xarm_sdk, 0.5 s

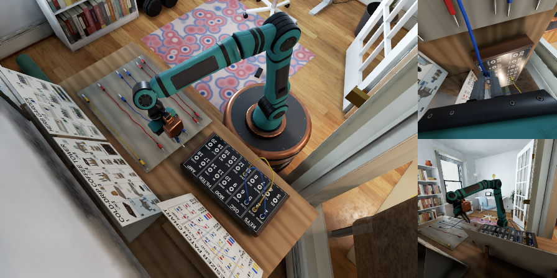R 678 -198 167, -1 58 -81, -99 10 9, 12. Base. Camera 1005 149 1113, -39 -23 -89, -60 80 6
arm.set_servo_cartesian([678.3, -198.2, 166.7, 173.8, 35.2, -99.5])
arm.set_gripper_position(95)
base.move(0.0, 0.0, 0.0)

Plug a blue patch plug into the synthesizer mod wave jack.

arm.set_servo_cartesian([681.1, -44.2, 182.2, 160.0, -4.2, -112.0])
arm.set_gripper_position(1)
base.move(0.1, 0.1, 0.0)
